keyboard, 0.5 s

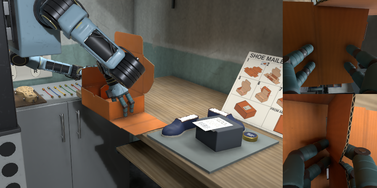R -55 485 1255, 38 92 -8, 56 -30 -77, 0, tips 19 -8 129, 19 7 130, -19 9 131, -19 -5 128. L -211 396 1473, 59 -6 -80, -3 -100 5, 57, tips 19 36 131, 19 -37 131, -19 -37 131, -19 36 131. Base. Camera 1376, 0 31 95, 100 -1 0

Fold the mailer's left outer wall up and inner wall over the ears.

L> d10 f8 s6 i17 j8 x1 index 0 3 0 middle 0 2 0
